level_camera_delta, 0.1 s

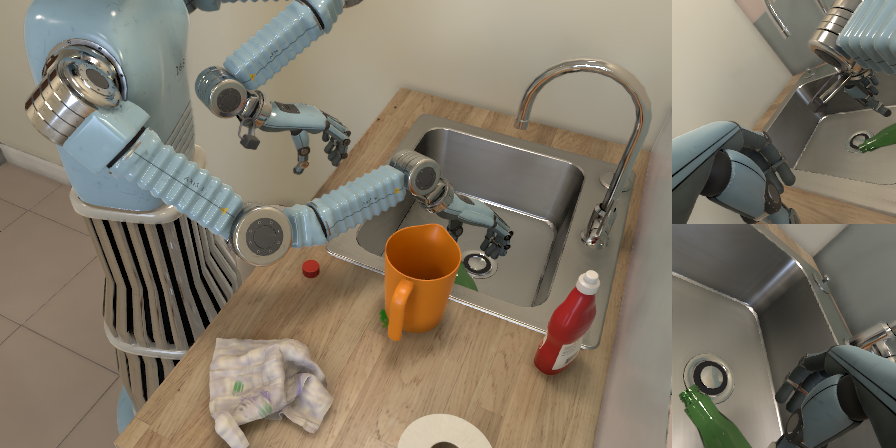R 264 842 818, -10 97 -23, 94 17 30, 78, tips 16 42 127, 25 137 127, 6 136 127, -12 137 123, -28 140 106. L -32 696 905, 0 100 0, -90 0 -44, 57, tips 16 -53 128, 25 -126 127, 7 -126 127, -12 -127 122, -28 -129 106. Camera 1730, 1 69 73, 100 -1 0

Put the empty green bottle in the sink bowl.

R494453509500500501501t500499500i500500500m500500500r500500500l500500500 L500500500500500500500t500501500i500500500m500500500r500500500l500500500
